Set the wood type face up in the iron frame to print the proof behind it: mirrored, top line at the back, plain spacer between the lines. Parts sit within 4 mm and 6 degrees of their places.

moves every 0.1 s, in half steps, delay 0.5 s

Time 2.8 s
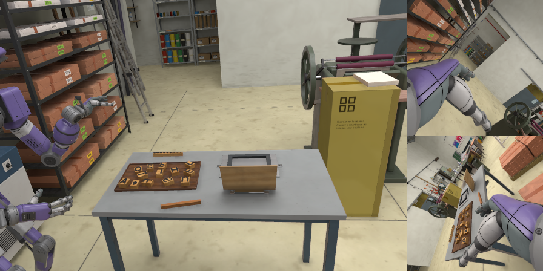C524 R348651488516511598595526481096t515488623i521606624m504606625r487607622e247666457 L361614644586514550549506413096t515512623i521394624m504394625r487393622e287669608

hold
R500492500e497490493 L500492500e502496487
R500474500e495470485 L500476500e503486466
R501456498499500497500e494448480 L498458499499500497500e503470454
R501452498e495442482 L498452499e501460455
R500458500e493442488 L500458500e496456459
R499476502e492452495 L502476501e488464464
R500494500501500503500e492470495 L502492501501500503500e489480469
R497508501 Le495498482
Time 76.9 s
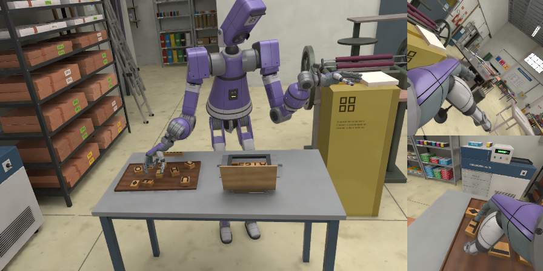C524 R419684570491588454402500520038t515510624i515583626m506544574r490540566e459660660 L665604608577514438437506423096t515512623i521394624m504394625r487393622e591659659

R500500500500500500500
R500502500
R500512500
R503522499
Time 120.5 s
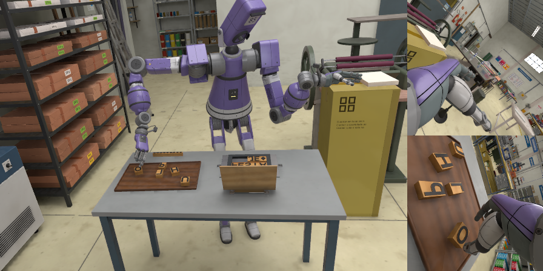C524 R397686598457589485533500406038t515510624i515582626m507544574r490540566e402580670 L665604608577514438437506423096t515512623i521394624m504394625r487393622e590659659

R500512500499502502500
R502522501
R502522501
R502518501t500503500i500498500
R500514500t500505500i500496500
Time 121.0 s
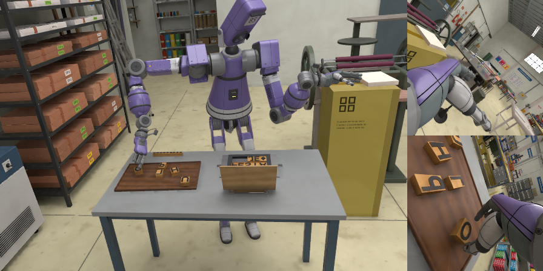C524 R396687598456589486531500405038t515510624i515582626m507544574r490540566e402582668 L665603608577514438437506423096t515512623i521394624m504394625r487393622e590659659

hold
Rt500504500i500495500
Rt500504500i500495500
Ri500494500
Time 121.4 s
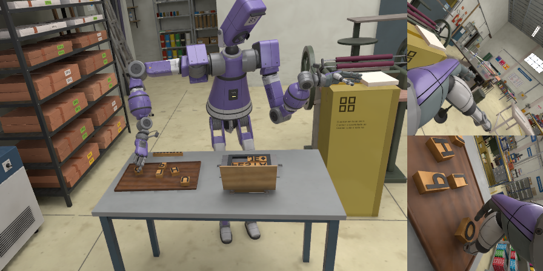C524 R397692598456588486530500405037t515511624i515582626m507544574r490540566e402585665 L665603608577514438437506423096t515512623i521394624m504394625r487393622e590659659

R500502500t500502500i500497499
Rt500507499i500493498m500500499r500500499
Rt501512498i501489498m500500497r500500497
R500498500t501513498i501488498
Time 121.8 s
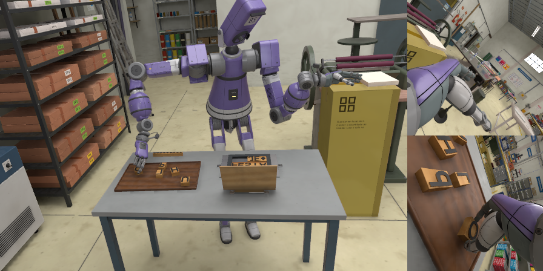C524 R396693598456588486531500405031t515515624i515578626m507544574r490540566e402585665 L665603608577514438437506423096t515512623i521394624m504394625r487393622e590659659

R500484500t501514498i502487498m500500497r500500497
R502466501i501486498m500500497r500500497
R507452500500496500500m500500497
R516446501500490500500m500500497r500500497
R531450504500482500500
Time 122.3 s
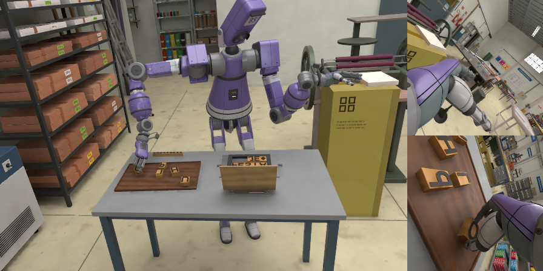C524 R396693598456588486531500405028t515517624i515576625m507544571r490540563e402585665 L665603608577514438437506423096t515512623i521394624m504394625r487393622e590659659

R547462505500472500500m500500497r500501497e504466512
R564472504500462500500e503474509
R575480506500456500500m500500497r500501498e502486516
R580484505500452500500e501500517
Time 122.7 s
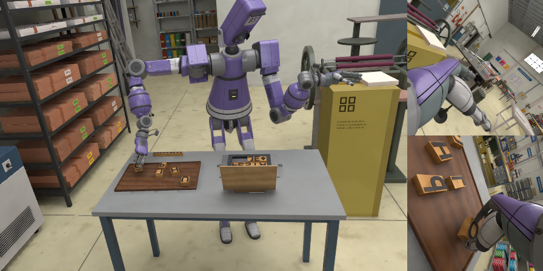C524 R398683598456588484534500406028t515517624i515575625m507544568r490540560e402579670 L665603608577514438437506423096t515512623i521394624m504394625r487393622e590659659

R579490506500452500500
R582494506501452498500m500501499r500501499
R583498504501450498500
R582500503500452500500
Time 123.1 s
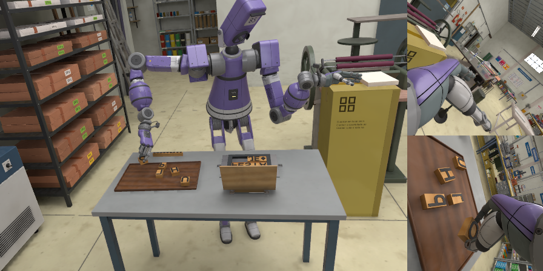C524 R409677599460588475553500415028t515517624i515575625m507544565r490541557e403574673 L665603608577514438437506423096t515512623i521394624m504394625r487393622e590659659

R580500505500452500500
R580500505501452498500
R582498503501450498500e499524473
R582500503500450500500
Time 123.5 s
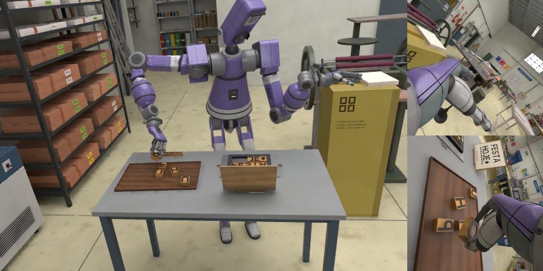C524 R427675600471588463580501439028t515517624i515575625m507544563r490542556e403576675 L665603608577514438437506423096t515512623i521394624m504394625r487393622e590659659

R582500503500452500500
R582500503501452498500
R582500503503452499500
R578500501500452500500t500514498i502487498r500501500
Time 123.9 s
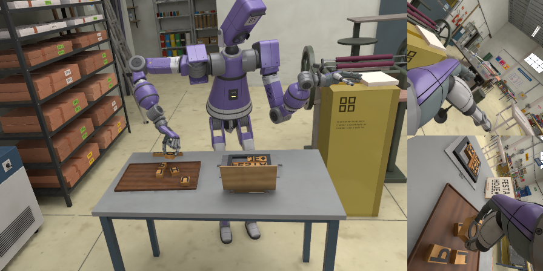C524 R447675601489588455597501477029t515517624i515575625m507545563r490543556e402581672 L665603608577514438437506423096t515512623i521394624m504394625r487393622e590659659

R578500501500452500500
R581500500500452500500
R581500500501452498500
R581500500501450498500
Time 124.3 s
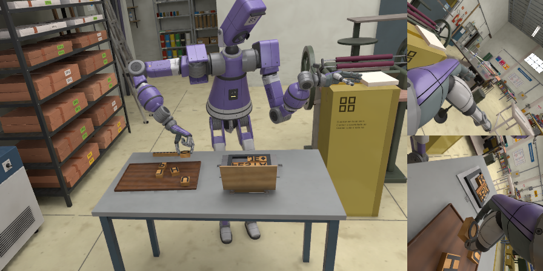C524 R463676601504589454600501509029t515517624i515575625m507545563r490543556e402586662 L665603608577514438437506423096t515512623i521394624m504394625r487393622e590659659

R581500500500450500500
R581502500500452500500
R581504500500452500500e554534413
R582508499502452501500e562530412
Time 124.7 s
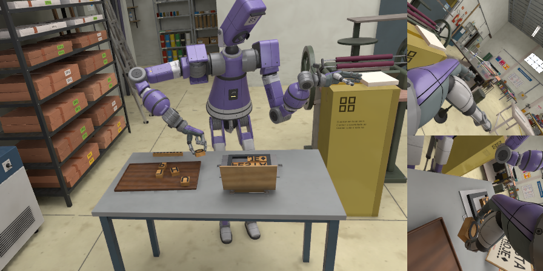C524 R481676602519589458590501543029t515517624i515575625m507545563r490544556e406594649 L665603608577514438437506423096t515512623i521394624m504394625r487393622e590659659

R582512499502454501500e571532417
R581516500500454500500e579534423
R578520501500454500500e584532430
R569522500500458500500e583530442
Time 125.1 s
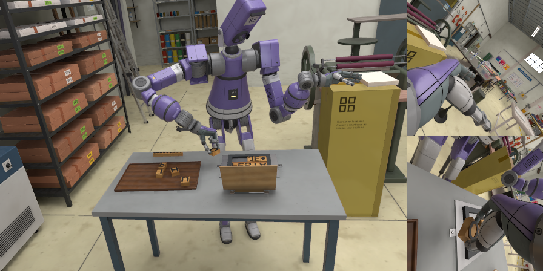C524 R499676602534589468568500573029t515517624i515575625m507545563r490544556e415602631 L665603608577514438437506423096t515512623i521394624m504394625r487393622e590659659

R560524499500466500500e577526455
R543526500500476500500
R529522500500482500500
R514514500
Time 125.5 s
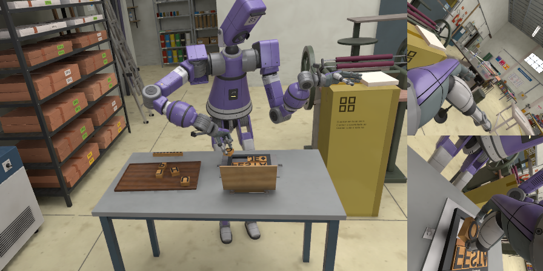C524 R519680603543589484534500594029t515517624i515575625m507545563r490544556e432609614 L665603608577514438437506423096t515512623i521394624m504394625r487393622e590659659

hold
R500500500
hold
R500500500
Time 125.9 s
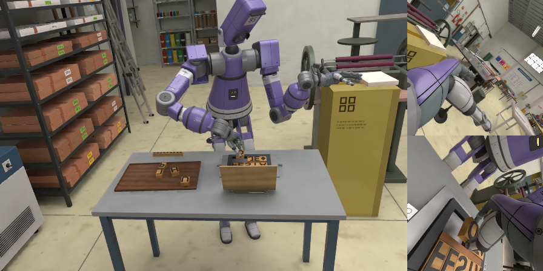C524 R529685603545589494514500599029t515517624i515575625m507545563r490544556e445614607 L665603608577514438437506423096t515512623i521394624m504394625r487393622e590658659

R500508500
R502516501501502498500
R502520501
R500520500
R501516498
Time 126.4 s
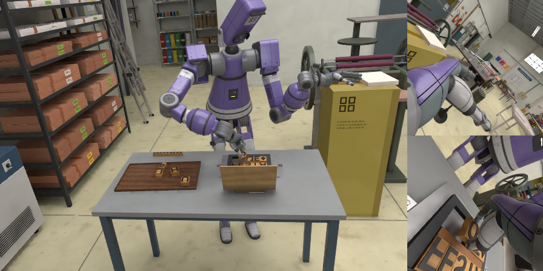C524 R530685603545589494513500599029t515517624i515575625m507545563r490544556e446614607 L665603608577514438437506423096t515512623i521394624m504394625r487393622e590658659

R502508497
R505502496
R506500494t502510499i501490499
Rt500503500i500497500
